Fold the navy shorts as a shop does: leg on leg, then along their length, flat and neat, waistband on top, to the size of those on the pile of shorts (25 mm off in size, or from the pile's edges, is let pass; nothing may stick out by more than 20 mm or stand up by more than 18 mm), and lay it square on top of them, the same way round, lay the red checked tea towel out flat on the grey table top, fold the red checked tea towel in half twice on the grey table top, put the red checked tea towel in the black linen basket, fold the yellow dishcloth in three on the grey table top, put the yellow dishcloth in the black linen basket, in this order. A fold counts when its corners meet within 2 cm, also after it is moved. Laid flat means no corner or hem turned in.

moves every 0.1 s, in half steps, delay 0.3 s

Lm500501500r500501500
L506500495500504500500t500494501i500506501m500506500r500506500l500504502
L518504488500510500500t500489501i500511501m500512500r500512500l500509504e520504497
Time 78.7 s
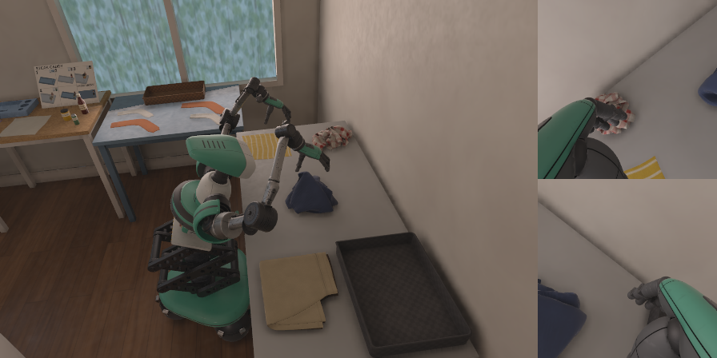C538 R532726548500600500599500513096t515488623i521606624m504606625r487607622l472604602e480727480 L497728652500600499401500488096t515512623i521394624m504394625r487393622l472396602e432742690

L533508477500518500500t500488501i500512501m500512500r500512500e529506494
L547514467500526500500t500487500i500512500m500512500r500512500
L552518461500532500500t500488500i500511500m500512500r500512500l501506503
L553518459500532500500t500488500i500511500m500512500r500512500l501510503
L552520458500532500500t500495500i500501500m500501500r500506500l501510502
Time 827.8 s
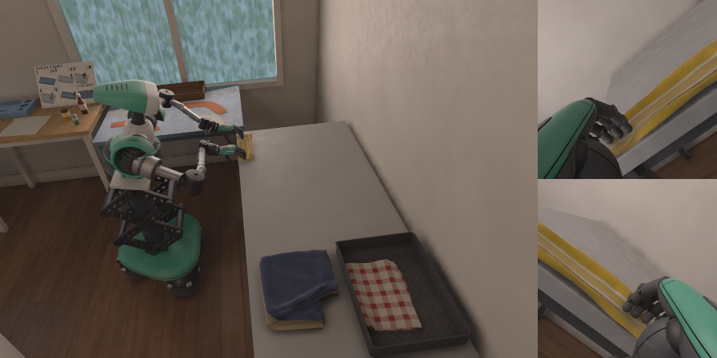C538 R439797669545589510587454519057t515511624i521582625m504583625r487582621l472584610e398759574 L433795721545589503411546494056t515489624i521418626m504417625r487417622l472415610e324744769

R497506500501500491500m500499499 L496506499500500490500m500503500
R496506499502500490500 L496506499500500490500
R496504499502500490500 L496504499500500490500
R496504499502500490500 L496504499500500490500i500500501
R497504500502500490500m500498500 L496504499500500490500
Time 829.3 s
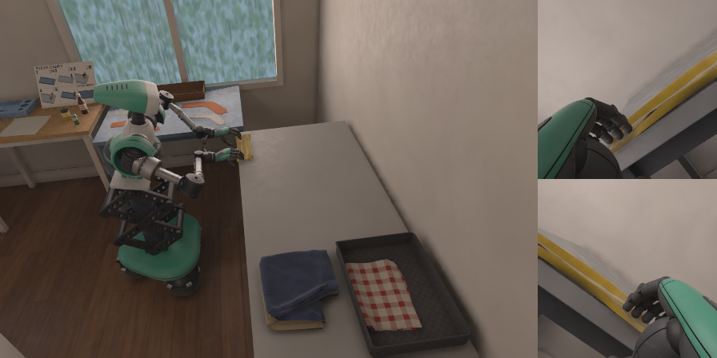C538 R437799669567573515571431516057t515511624i521583625m504583626r487582621l472584610e395764574 L432797721568573504427568495055t515489624i521418626m504419625r487417622l472415610e321747769

R497504500502500490500m500498499 L497506500501500491500
R497504500502500490500 L498506499502500490500
R497504500502500490500 L498504499501500488500m500501500
R498504499501500488500m499499500 L498504499500500490500
R498504499501500488500 L497504500500500490500
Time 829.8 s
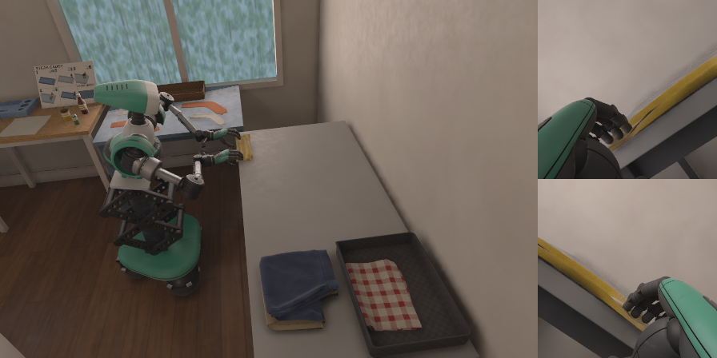C538 R437799669574565517564424514057t515511624i521582625m505582625r487582621l472584610e394766574 L431798721575566505434575496056t515489624i521417626m504418625r487417622l472415610e321749769

R497504500502500490500 L497504500500500490500
L498502499500500493500
Rm500499500 L498502499
Rm500499500 L500502500
R500502500 L500502500
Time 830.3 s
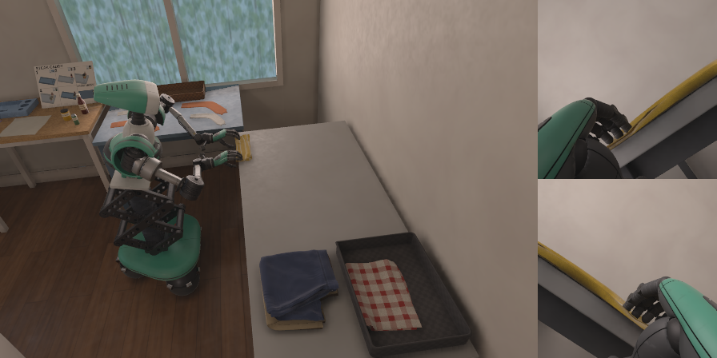C538 R436800669580557518556418512057t515511624i521582625m504582625r487582621l472584610e394768575 L431799720581558506442581496056t515489624i521417626m504418626r487417622l472415610e321752768

L500502500
hold
R500500500500500500500 Li500501499m500502499
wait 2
R500502500m501499499 L500502500
Li500502500
hold
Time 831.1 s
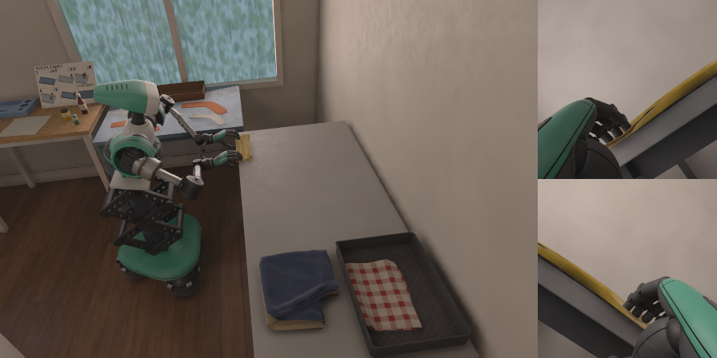C538 R436800669580557518556418512057t515511624i521583625m504583625r487583621l472584610e393768576 L431799720581558506442582496057t515489624i521417625m504417625r487417622l472415610e321752768

Rt500502500i500497500m500498500r500498500 L500502500t500498500i500503500r500502500
Rt501503500i500498500m500500501r500495500l500495500 Lt500497500m500501500r500505500l500505500
R500500500t501510499i500495500m500498500 L500500500t501491499i500505500m500502500
R500498500t500503500i500496500m500497500r500497500l500499500 L498498499t500497500m500504500r500502500l500501500
R498498499t500505500i500496500m500498500r500496500l500498500 Lt500498500i500505500m500505500r500503500l500501500
R498498499t500499500i500499500r500499500l500501500 L499498502i500505500m500505500r500503500l501502500
R500496500t500502500i500495500m500495500r500496500l500497500 L499498502t500498500i500505500r500504500
R500496500r500496500l500497500 L500496500m500505500r500504499l500503500
R499496502t500503500i500495500m500495500r500495500 Lt500496500i500505500m500505500r500505499l500503500
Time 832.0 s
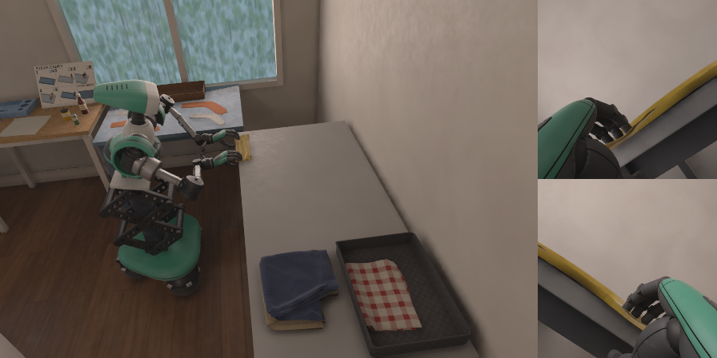C538 R436800669580557518556418512049t515517624i521581625m504581625r487580622l472581610e393768576 L430799720581558506442582496049t515483624i521419625m504419625r487420622l472419610e321752768

R497496500t500503500i500495500m500495500r500496500l500497500 L498498499i500505500m500505500l500503500
Rt500503500i500495500m500495500r500495500l500497500 L497496500t500497500m500505500r500504500l500503500
R500496500t500503500i500495500m500495500l500497500 Lt500497500i500505500m500505500l500503500
R500496500t500502500i500498500m500499500r500495500l500496500 L500498500t500497500i500505500m500505500r500504500l500503500
Rt500511498i500494499m500497499l500496500 L501496498t500497500i500505500m500506500l500503500
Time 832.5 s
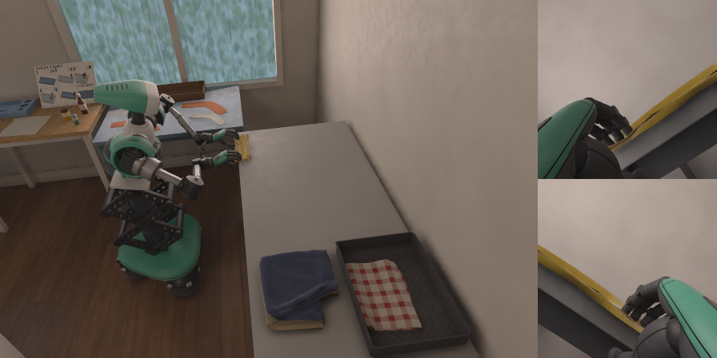C538 R436799669580557518556418512040t515520624i521576625m504576625r487574622l472576610e394768575 L430798720581558506442582496040t515480624i521424625m504424625r487426621l473424610e321751768

R500498500t500502500i500496500m500496500l500498500 Lt499500500i500503500m500503500r500503500l500503500
Rt500505499i500495499m500497499r500496500l500497500 L500498500t500493499i500505499m500503499r500504500l500504500
R500498500t500496501i500499500m500499500r500498500l500500499 Lt500501500i500502500r500501500l500501500
Rt500500501i500498500m500499500r500497499l500498500 Lt500497499i500503499m500503499r500503500l500502500
Rt501510498i499493499m500497500r500496499l500498500 Lt501489498i500508499m500505499r500504500l500503500
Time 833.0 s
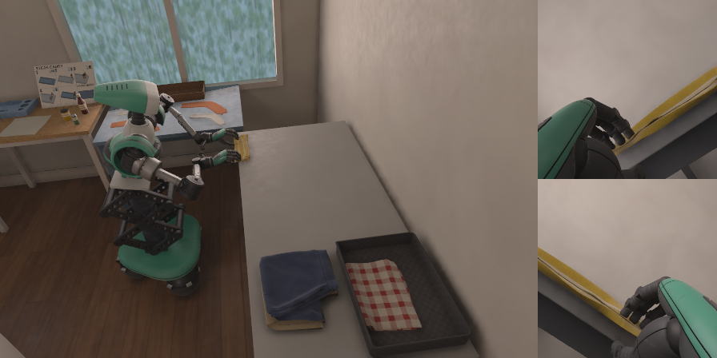C538 R436798669580557518556418512029t515528623i521571625m504572625r487570622l472571610e394768575 L430797720581558506442582496033t515476624i521428626m504428626r487430621l472428610e321751768

Rt500499500i500498500r500500499l500501500 Lt500500501i500502500m500503500r500499500l500499500
Lt500496499i500504499r500503500l500502500
Lt499506501i499500500r500498500l500497500
Ri500499500 Li500501500
Rt500500501i500498500r500499500l500498500 Lt500503501m500503500r500500499l500499499
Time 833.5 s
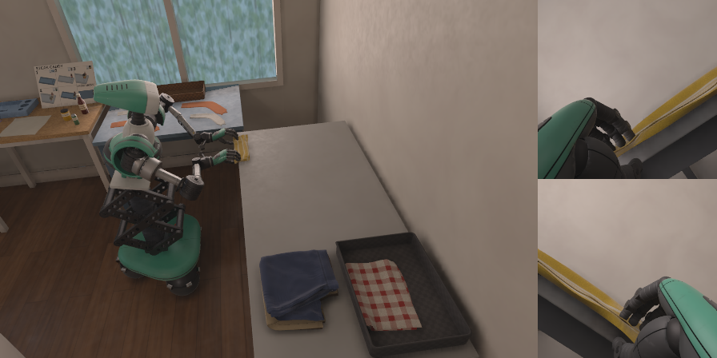C538 R436798669580557518556418512024t516530623i521569625m504569625r487568621l472570609e394768575 L430796720581558506442582496024t516470624i521431625m504430625r487432622l472431610e321751768

R499500502t500502500m500499500r500495500l500495500 L500502500t500499500m500501500r500504500l500504499
Rt501510498i500494499m500497500 L500500500t501492498i500505499m500503499
R499498502t500503500i500495500m500496500r500498500l501498500 L500498500t500498501i500504500m500505500l500502500
R498498499t500503500i500497500m500499500r501496500l501498500 L500498500t500497499i500503499m500503499r500503500l500502500
R498498499t500511497i499492498m500497499r501496500l500497500 L500498500t499504501i500501500m500502500l500501500
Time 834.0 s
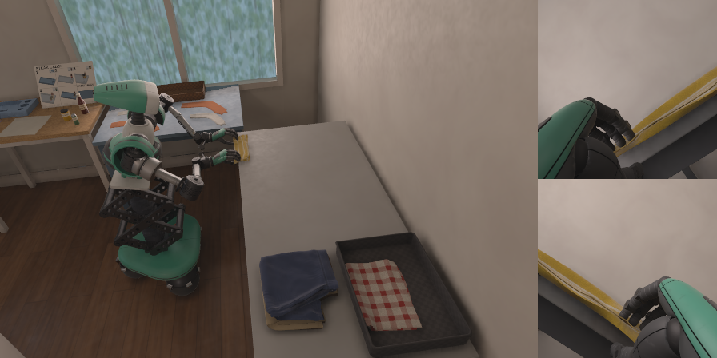C538 R436798669580557518556418512029t515526625i521569626m504569625r487568621l472569609e394768575 L430796720581558506442582496027t515473624i521431625m504430626r487433621l472431609e320751768

R500496500t502523492i499485496m500493498r500495500 L500498500t500498500i500505500m500506499r500504499l500503500
Rt503525489i499484494m500492497l500498500 L500496500i500504500
R500498500t502517493i500486496m500493498r500497500l500498500 L500496500i500505500m500506500r501505500l501504500
R500498500i500486495r500497500l500497500 L500496500t500497501i500506500m500506500
R503498500m500495498 L502496501m500506500r500504500l500504500
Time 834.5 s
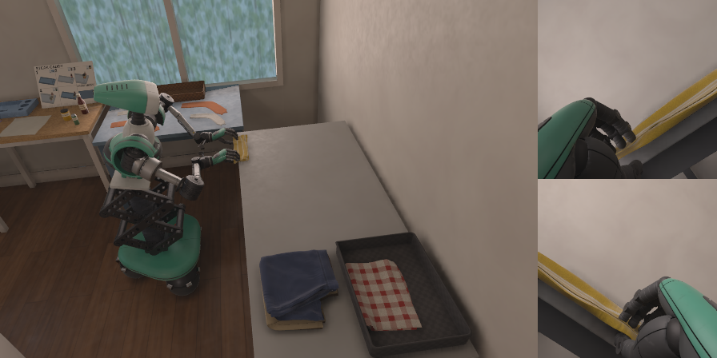C538 R435796669580557518556418512003t516545620i521561625m504563624r487562622l472564609e394768575 L430795720581558506442582496020t515470624i521435626m504434626r487437622l472436609e320750768

R503496500t501514493i499485495m500493498r500497500l500497500 L503496500t500496500i500506500m501507499
R502496501 L503496500t500493498i499505498m501504498r500506500l500505500
R502496501r500498500 L503496500t501482493i499511496m501507497r500506500l500505500
R502496501t502515493i499485495m500493498r500498500l500499500 L502496501t503474488i499516494m500509496
R502496501t502516493r500498500 L500498500t503475489i499516494m500509497
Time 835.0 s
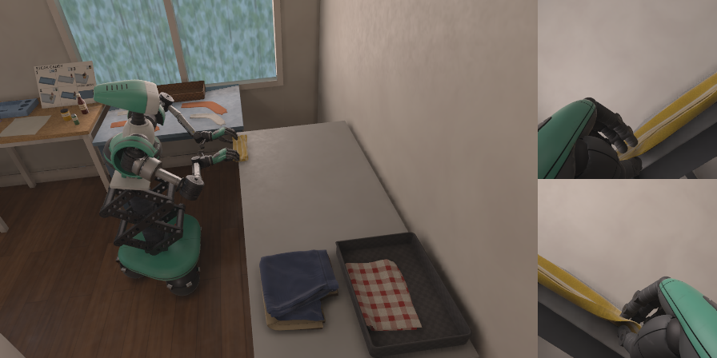C538 R435796669580557518556418512000t517546620i521561625m504562624r487559622l472560609e394767575 L430794720581558506442582496011t515466625i521440626m504439626r487442622l472440609e320750768

Ri499484494r500498500l500499500 Lt503478490
Rt502517492m501493497r500497499l500498500 Ll500501500
R500500500i499483494m501492497 Lt503478489i499517493m501509496r500502500l500502500
hold
hold
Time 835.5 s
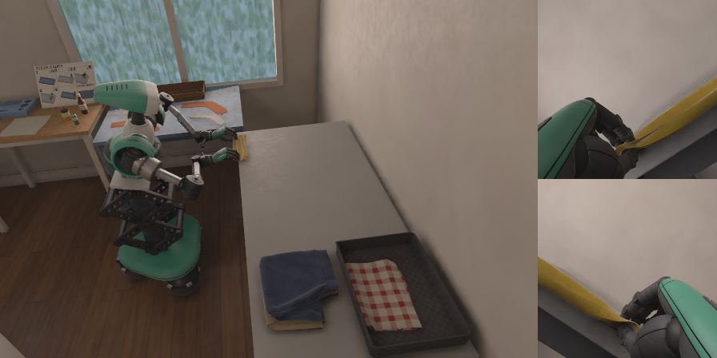C538 R436795669580557518556418512000t517546620i521560625m504561625r487556622l472558609e394767575 L430793720581558506442582496000t515457622i521443625m504443625r487447622l472446609e320749768

Rt502518492l501499500
Ri499483493r500498500
Rt502518491m500492496
Rt502519491i499482493m500491496l500499500
Rr501498500
R500502500
hold
Rr500498499
L500502500
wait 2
R500494500 L499496502
R500488500 L499490502
R500480500 L500480500500498500500
R500472500 L500472500
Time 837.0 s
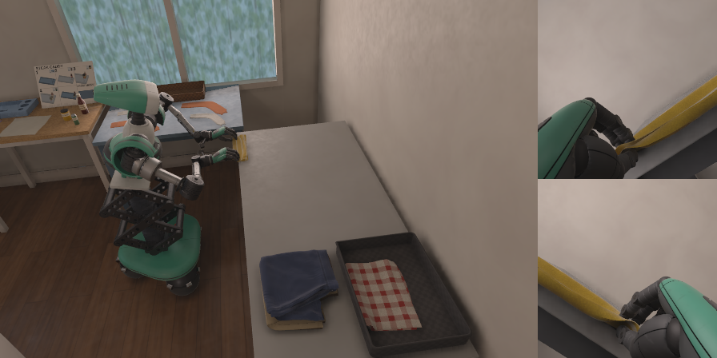C538 R436795669580557518556418512000t518546621i523560626m503560625r487555622l473555609e394767575 L430793720581558506442582496000t515457622i520443625m504443625r487448622l472447609e320749769

R503468500e508482496 L503468500
R506468499499500502500 L506470502499500502500t503478489
R510472500 L509470501
R512472501 L510472500
R512472501500500503500 L512472501500500503500
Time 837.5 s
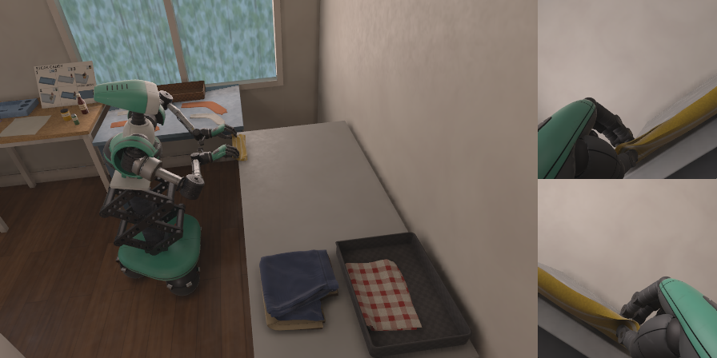C538 R436789669580557518556418512000t518546621i523560626m503560625r488553621l473555609e395765574 L430788720581558506442582496000t515457622i520443625m504444625r487449622l472447609e319746769

R512472501 L513472502
R513474502500500503500 L513474502500500503500
R515474503e508482499 L516474502
R516474502499500502500 L518474503500500503500
R516474502498500503500 L518476503
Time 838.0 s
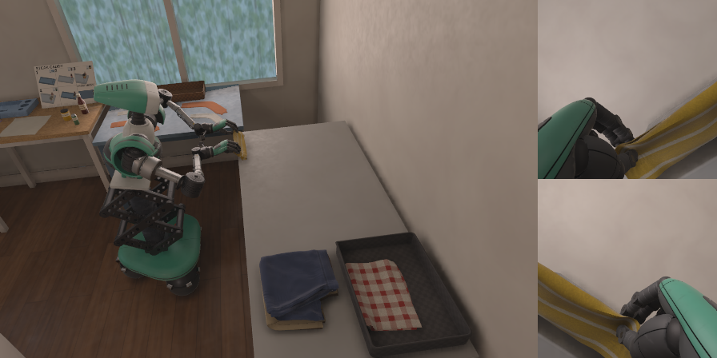C538 R439781670578560517558420513000t518546621i523560626m503560625r488553621l473555609e397761573 L434780721580560506440580495000t515457622i520443625m504444625r487449622l472447609e319743770

R516474502 L518476503500500503500
R518476503500500503500 L517476500
R519476501500500503500 L517476500499500502500
R519476501500500503500 L518476503499500504500
R519476501500500503500 L519476504
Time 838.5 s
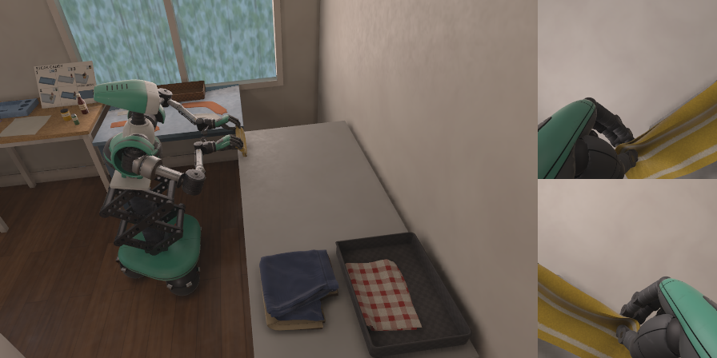C538 R444775670577562517560421514000t518546621i523560626m503560625r488553621l473555609e398757573 L438774721578562506438579495000t515457622i520443625m504444625r487449622l472447609e321743770

R518478503 L519478501500500503500
R514482500499500502500 L516482502
R512486501e504486501 L512486501499500502500
Re504488501
hold
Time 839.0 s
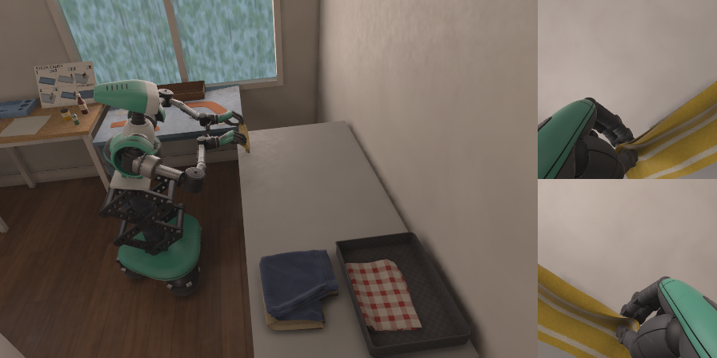C538 R449769671575564517562423513000t518546621i523560626m503560625r488553621l473555609e399754573 L443768722577564506436577495000t515457622i520443625m504444625r487449622l472447609e323744769

hold
hold
hold
hold
hold
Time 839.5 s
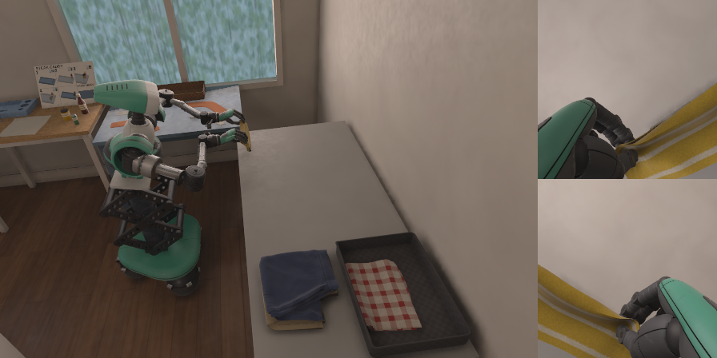C538 R450768671575564517562423514000t518546621i523560626m503560625r488553621l473555609e400753573 L444766722576564506436576495000t515457622i520443625m504444625r487449622l472447609e324744769

hold
R506492495500500503500 L506492495502500501500
R514482488499500504500 L515482489500500503500
R522472479498500506500 L524472480500500507500
R530466472499500509500 L528466474500500507500
R532464469499498509500 L532464469500500507500
R533466467499498509500 L535466468501500508500
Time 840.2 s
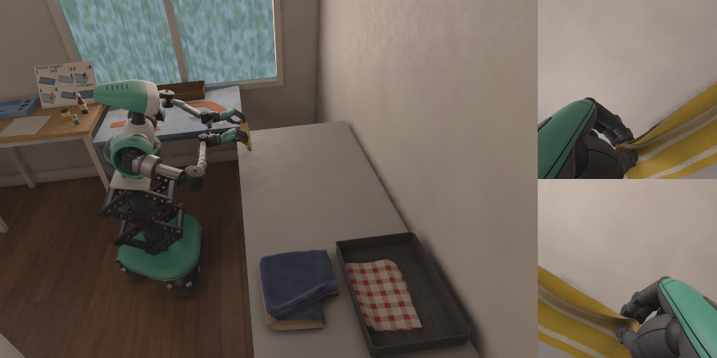C538 R452766669574566516564424514000t518546621i523560626m503560625r488553621l473555609e400751571 L446764720575566506434575495000t515457622i520443625m504444625r487449622l472447609e327746769

R535468468499500509500 L536470469501500508500e557510482
R537474468499500509500e497474476 L536474467500500507500
R539478466499500509500e496474475 L537478465500500507500
R537478465498500506500 L540480464500500507500
R538482463498500506500 L540482464500500507500
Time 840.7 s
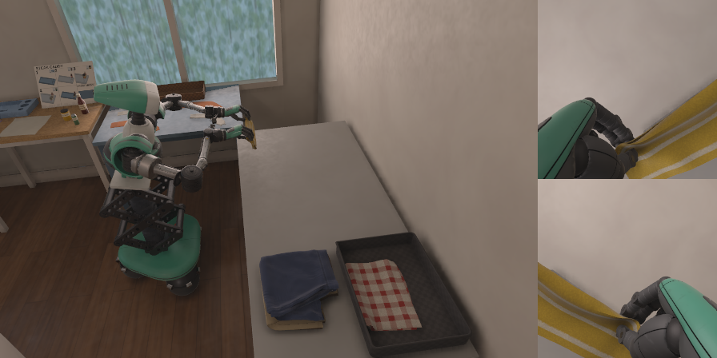C538 R461758661568572516570430516000t518546621i523560626m503560625r488553621l473555609e399745564 L455756713570571506429570495000t515457622i520443625m504444625r487449622l472447609e341750764

R541486463500500507500 L540484464500500507500
R540486464500500507500 L540486464500500507500
R540486464498500506500 L540488464500500507500
R540486464498500506500 L538488463500500507500
R541488463498500506500 L539488462500500507500
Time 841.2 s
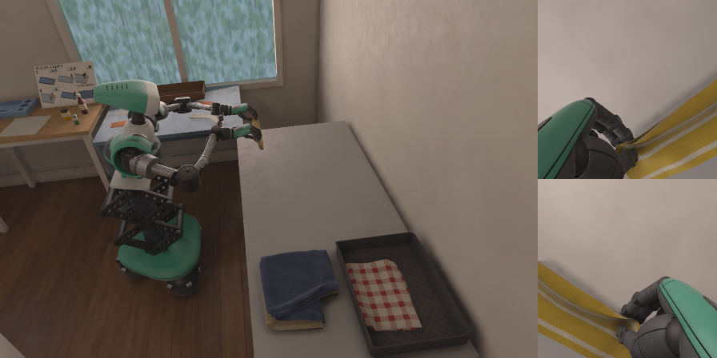C538 R470754653563576515574435517000t518546621i523560626m503560625r488553621l473555609e398741559 L465752704565576505424565494000t515457622i520443625m504444625r487449622l472447609e354752758

R541492463498500506500e497482490 L541490463501500506500
R540494464500500507500 L540494464501500506500
R532494471 L531496473499500504500
R522496479499500504500 L521496481
R511498488 L510498490
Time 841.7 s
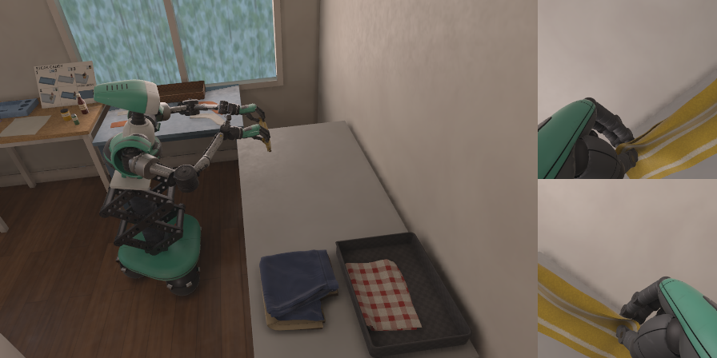C538 R481751643558580513578440518000t518546621i523560626m503560625r488553621l473555609e397738556 L476750694559580505420559495000t515457622i520443625m504444625r487449622l472447609e368751747

L502498497500500500500
hold
hold
hold
hold
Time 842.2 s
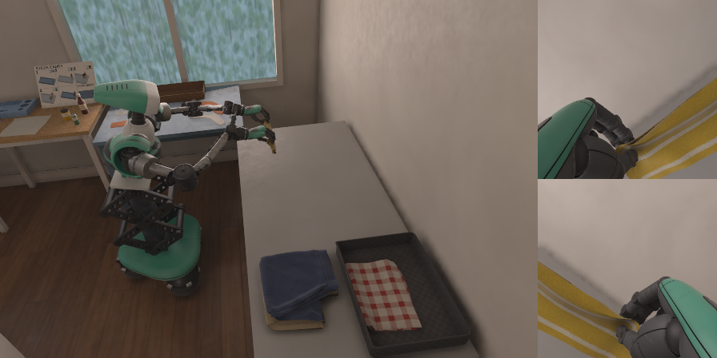C538 R487751639555582513580443518000t518546621i523560626m503560625r488553621l473555609e396737555 L481749690557582505418557494000t515457622i520443625m504444625r487449622l472447609e373750742

B501498500
B502494500
L501500498 B503490500
B505485500
B506480500
B508475500
B509471499
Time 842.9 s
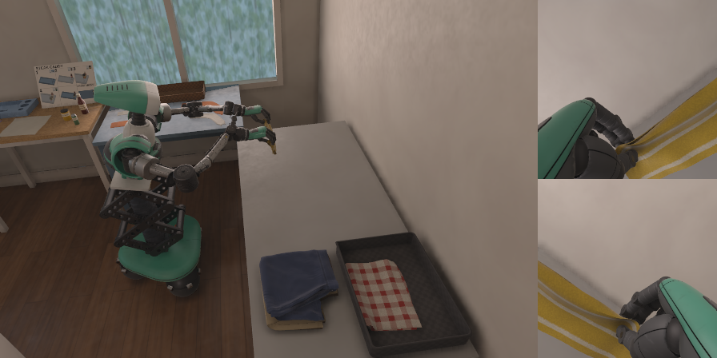C538 R488751636555582513580443518000t518546621i523560626m503560625r488553621l473555609e397737553 L482749687557582504418557494000t515457622i520443625m504444625r487449622l472447609e374750740

B511466499
B512462499
B514458500
B515454499
B516450499
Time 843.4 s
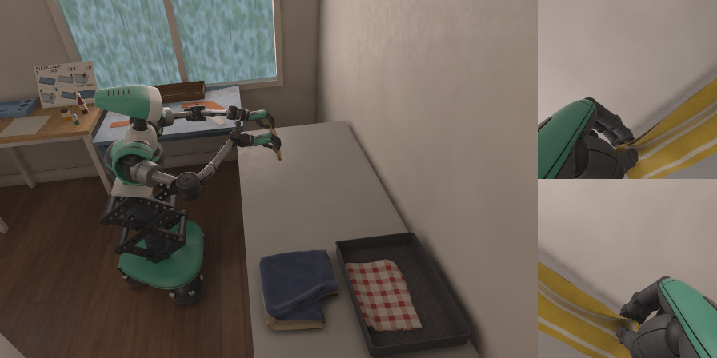C538 R494751621555582513580443518000t518546621i523560626m503560625r488553621l473555609e403737539 L489749672557582504418557494000t515457622i520443625m504444625r487449622l472447609e380750726

B517447499
B518444499
B519441499
B520438499
B520436499
